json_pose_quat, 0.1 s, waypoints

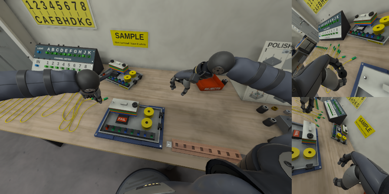R 450 -281 963, 0 0 -100, 92 39 1, 43, tips 15 18 125, 24 76 126, 6 76 125, -10 40 66, -22 39 60. L 533 131 922, 0 0 -100, -88 -47 0, 23, tips 16 -27 124, 24 -66 126, 6 -63 125, -10 -43 56, -22 -42 51. Base. Head -15 48. Camera 126 -21 1332, 65 -17 -74, -26 -97 0
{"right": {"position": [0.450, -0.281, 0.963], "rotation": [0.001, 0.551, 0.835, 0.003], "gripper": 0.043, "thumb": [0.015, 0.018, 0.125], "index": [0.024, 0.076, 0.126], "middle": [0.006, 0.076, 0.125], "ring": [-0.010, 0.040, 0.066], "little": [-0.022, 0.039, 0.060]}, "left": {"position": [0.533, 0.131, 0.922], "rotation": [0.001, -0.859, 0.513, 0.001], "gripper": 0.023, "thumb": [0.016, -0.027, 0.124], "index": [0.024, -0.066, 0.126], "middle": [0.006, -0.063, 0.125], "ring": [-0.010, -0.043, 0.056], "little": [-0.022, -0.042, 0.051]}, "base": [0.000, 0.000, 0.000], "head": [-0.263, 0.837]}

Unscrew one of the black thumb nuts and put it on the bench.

{"right": {"position": [0.451, -0.281, 0.963], "rotation": [0.001, 0.642, 0.766, 0.002], "gripper": 0.044, "thumb": [0.015, 0.017, 0.125], "index": [0.024, 0.076, 0.125], "little": [-0.021, 0.039, 0.059]}, "left": {"position": [0.534, 0.157, 0.922], "rotation": [0.002, -0.816, 0.578, -0.003], "gripper": 0.008, "thumb": [0.016, -0.036, 0.122], "index": [0.023, -0.060, 0.124], "middle": [0.006, -0.059, 0.124], "ring": [-0.011, -0.043, 0.056], "little": [-0.021, -0.040, 0.052]}, "head": [-0.257, 0.833]}
